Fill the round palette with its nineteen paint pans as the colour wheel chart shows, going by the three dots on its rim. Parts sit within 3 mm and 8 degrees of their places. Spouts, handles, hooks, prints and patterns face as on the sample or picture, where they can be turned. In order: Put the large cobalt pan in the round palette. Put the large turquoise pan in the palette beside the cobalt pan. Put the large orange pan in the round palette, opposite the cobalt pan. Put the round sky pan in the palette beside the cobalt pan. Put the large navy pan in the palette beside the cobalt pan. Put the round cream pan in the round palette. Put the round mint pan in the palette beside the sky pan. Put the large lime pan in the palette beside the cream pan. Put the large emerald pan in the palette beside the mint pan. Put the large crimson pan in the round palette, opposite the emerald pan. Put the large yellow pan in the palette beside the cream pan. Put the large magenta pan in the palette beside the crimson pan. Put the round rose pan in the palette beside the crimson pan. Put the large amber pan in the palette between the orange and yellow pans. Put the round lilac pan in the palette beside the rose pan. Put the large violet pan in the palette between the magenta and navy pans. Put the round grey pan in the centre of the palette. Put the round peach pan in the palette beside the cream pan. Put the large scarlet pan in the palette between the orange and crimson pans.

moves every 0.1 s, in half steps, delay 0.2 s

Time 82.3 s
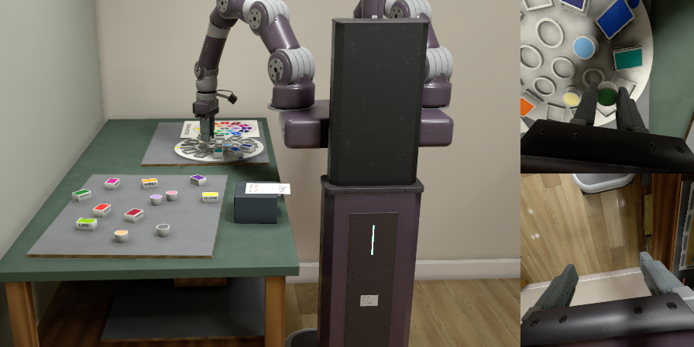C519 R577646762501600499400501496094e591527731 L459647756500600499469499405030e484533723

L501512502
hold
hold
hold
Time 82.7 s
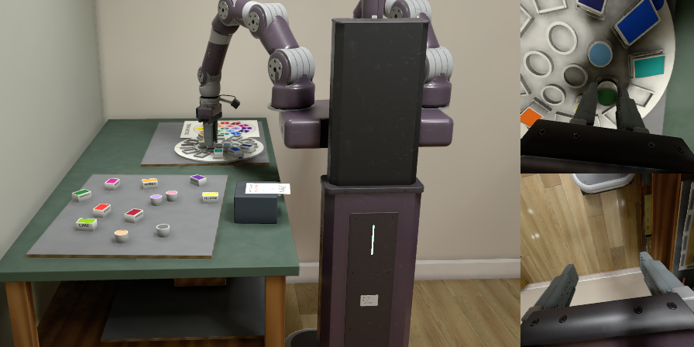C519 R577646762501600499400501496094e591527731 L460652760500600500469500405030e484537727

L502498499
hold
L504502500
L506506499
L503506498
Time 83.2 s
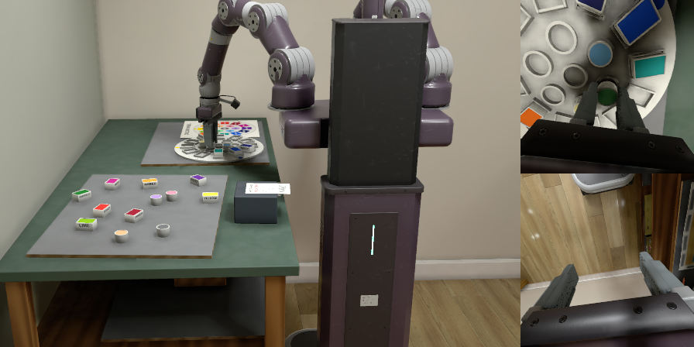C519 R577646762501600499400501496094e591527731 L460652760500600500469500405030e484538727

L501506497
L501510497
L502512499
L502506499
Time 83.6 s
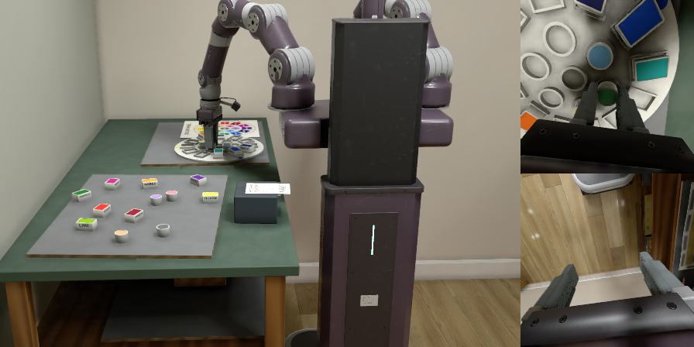C519 R577646762501600499400501496094e591527731 L460654760500600500469500405030e484539727

hold
hold
L502500499500500500510
L502500499500500500508
hold
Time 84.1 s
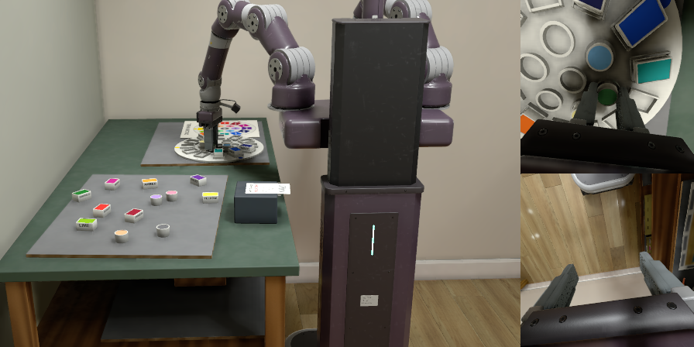C519 R577646762501600499400501496094e591528731 L460656760500600500469500405030e484540728

hold
L502484496
L502462496
L497454483
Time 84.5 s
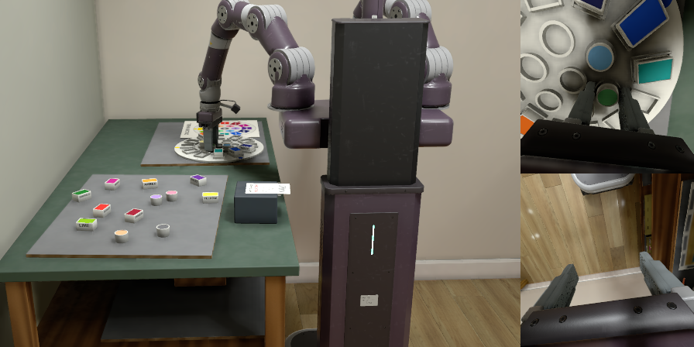C519 R577646762501600499400501496094e591527731 L460656760500600500469500405038e483541728

L484462458501498502500
L472476430502496503504
L465490414500496504500
L461496404
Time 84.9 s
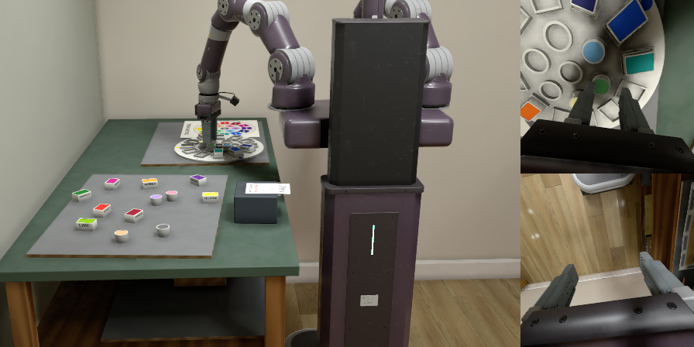C519 R577646762501600499400500496094e591527731 L459648756499600500470500405038e484533723

L459498401500496504500
L461498400500496504500
L462498401499496505500
L459498401499496505500
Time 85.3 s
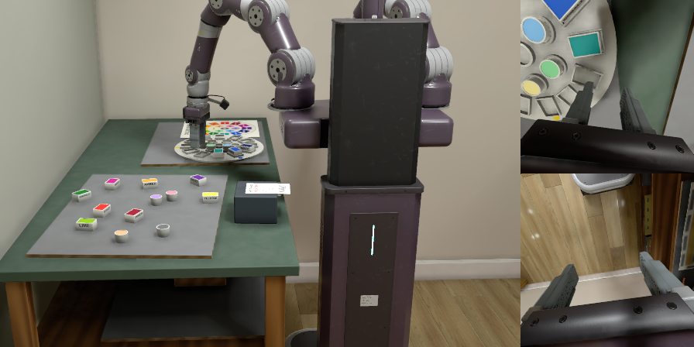C519 R577646762501600499400501496094e591528731 L450647736497600502472501404042e478528712

L459498401500496504500
L461500400500496504500
L460500398498496504500
L459498401498496504500
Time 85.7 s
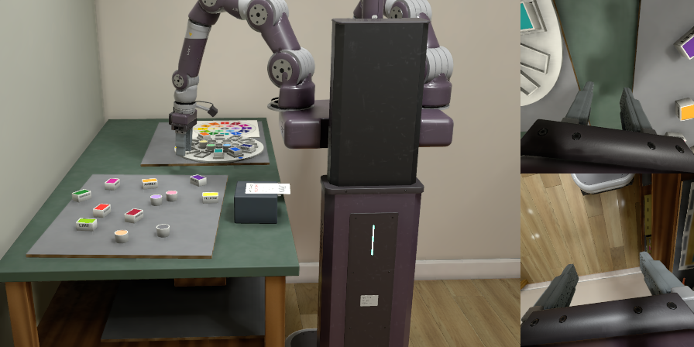C519 R577646762500600499400500496094e591528731 L441647714494600503475501403042e472526699

L459496401499496505500
L458496399499496505500
L457498397499496505500
L460500398499496505500
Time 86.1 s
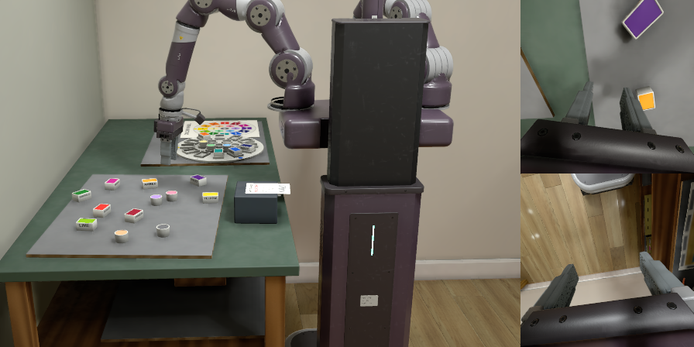C519 R577646762501600499400500496094e591528731 L432647693491600503478501402042e467526685

L461498400499496505500
L459498401499494505500
L459498401500494504500
L457498397500496504500
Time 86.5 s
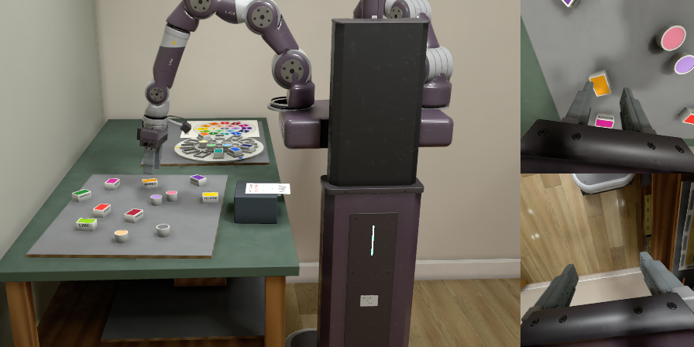C519 R577646762501600499400500496094e591528732 L423647671488599503481500402042e464528670

L460498398499496505500
L461498400499496505500
L461498400499496505500
L458498399499496505500
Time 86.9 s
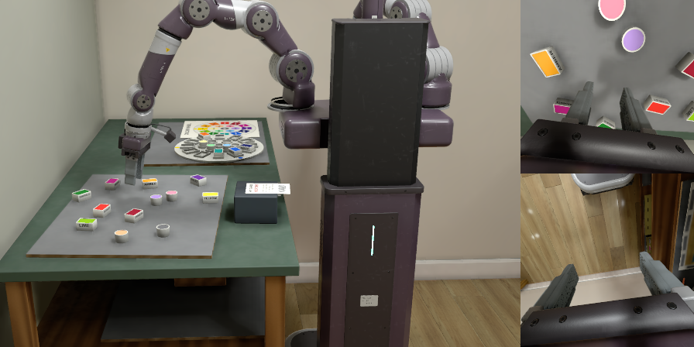C519 R577646761501600499400500496094e591528732 L414647649485599503484501401042e462532657

L459498401499496505500
L459498401499496505500
L459496401499496505500
L461500404500496504500
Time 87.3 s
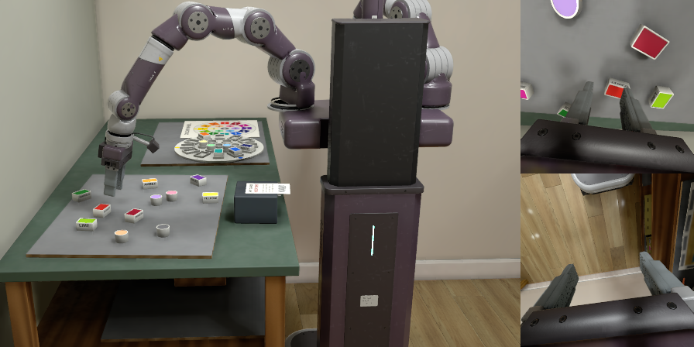C519 R577646761500600499400500496094e591528732 L405647627481598503487501401042e460539645

L465506414500496504500
L473512435498496504500
L486520464
L496518489
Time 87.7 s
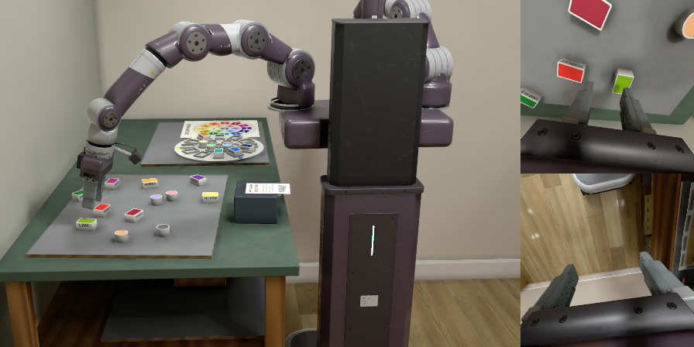C519 R577646761500600499400500496094e591528732 L397647607479598503490501401042e458551634

L499508498
hold
hold
L502508503
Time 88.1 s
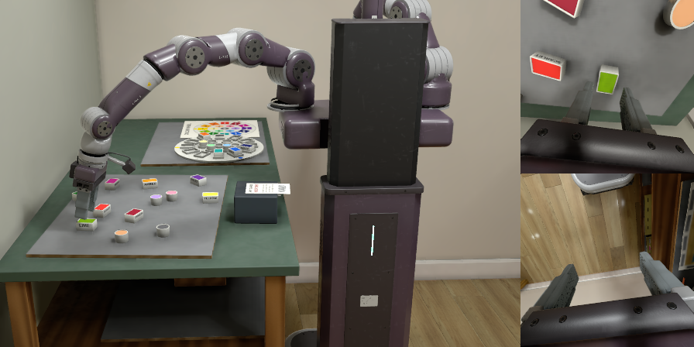C519 R577646761501600499400501496094e591528732 L394651602478598502491500400042e458558632

L503518505500502500500
L502522503
L503520501
L503514501
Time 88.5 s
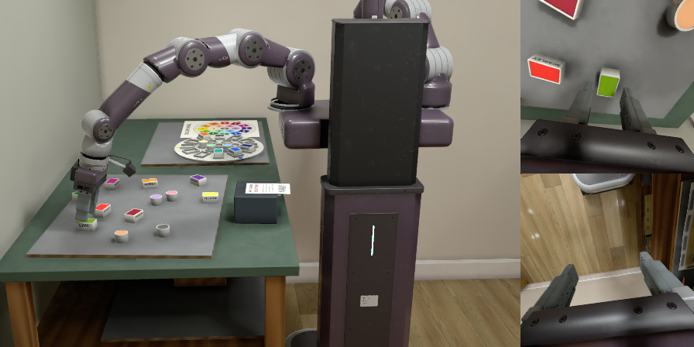C519 R577646761501600499400501496094e591528732 L395653603478598502490500400042e457559632

L502506499
hold
hold
L501498502500500500482
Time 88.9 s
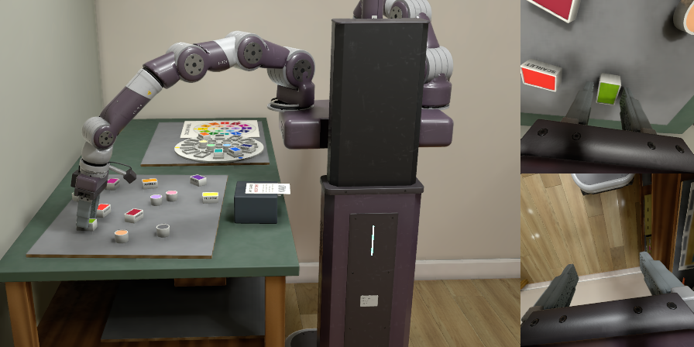C519 R577646761501600500400501496094e591528732 L395657603478598502490500401042e457562632

hold
hold
hold
L503496501
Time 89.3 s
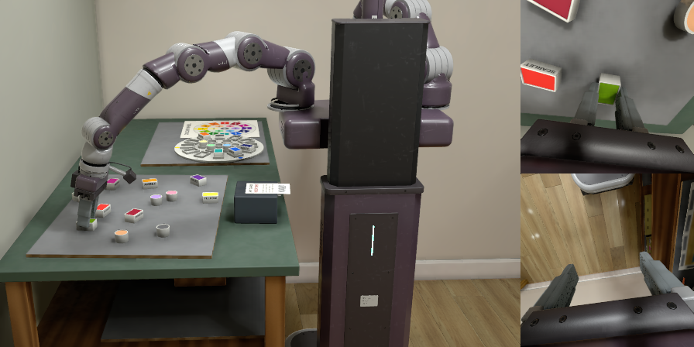C519 R577646761501600500400501496094e591528732 L395657603478598502490500401029e457562632

L503484501501500502495
L504468502
L509450518500498500500
L515442540500496500500
L522458568500492500500
